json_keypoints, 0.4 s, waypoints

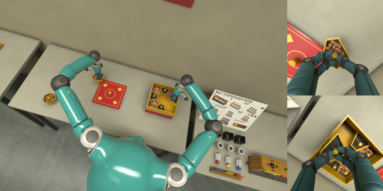R 556 -123 169, -1 -1 -100, -80 60 0, 4, tips 0 -11 146, 12 12 147, -12 7 145. L 526 473 77, 1 1 -100, 74 68 1, 2, tips 0 10 145, 12 -13 147, -12 -3 144. Base. Camera -43 37 1208, 44 4 -89, 37 -92 14
{"right": {"points": [557.0, -121.8, 289.1, 565.4, -129.7, 169.0, 546.4, -115.3, 169.1], "thumb": [0.0, -11.3, 145.7], "index": [11.5, 12.4, 146.8], "middle": [-11.5, 6.8, 145.4]}, "left": {"points": [525.2, 471.8, 196.7, 534.1, 480.5, 76.8, 518.3, 465.9, 76.5], "thumb": [0.0, 10.4, 145.3], "index": [11.5, -13.0, 146.8], "middle": [-11.5, -3.5, 144.0]}, "base": [0.0, 0.0, 0.000]}

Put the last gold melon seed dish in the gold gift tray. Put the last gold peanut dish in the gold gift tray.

{"right": {"points": [560.5, -126.0, 287.1, 567.8, -133.1, 167.1, 551.7, -121.3, 167.1], "thumb": [0.0, -5.3, 143.6], "index": [11.5, 2.7, 143.1], "middle": [-11.5, 5.4, 144.8]}, "left": {"points": [525.0, 471.9, 196.9, 533.4, 480.1, 77.1, 518.7, 466.5, 76.8], "thumb": [0.0, 5.4, 143.5], "index": [11.5, -4.0, 142.8], "middle": [-11.5, -4.5, 144.1]}, "base": [0.0, 0.2, 0.000]}
